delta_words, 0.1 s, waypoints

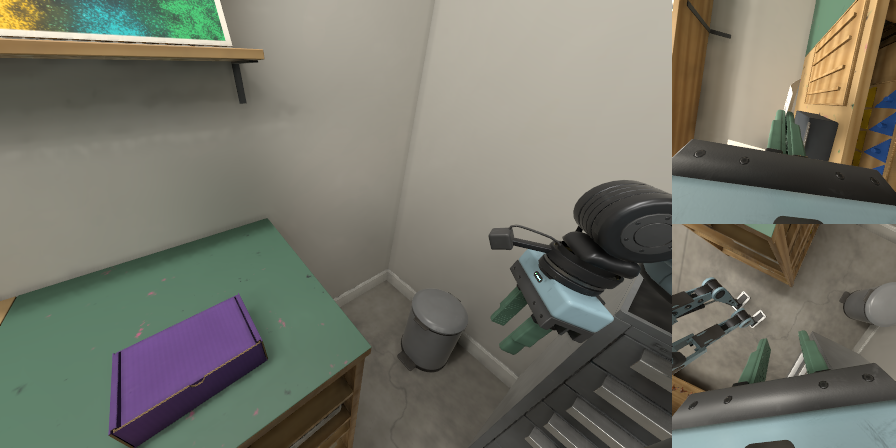R 261 334 204, -23 97 0, 30 8 95, 40. L -792 340 -197, -20 8 98, 2 100 -7, 0. Base. Head -12 34. Camera 485, 0 56 83, 100 0 0

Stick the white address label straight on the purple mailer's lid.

R right 1 near 1 ccw 1 L up 1 away 20 ccw 2 open 1 B496502512 E505500
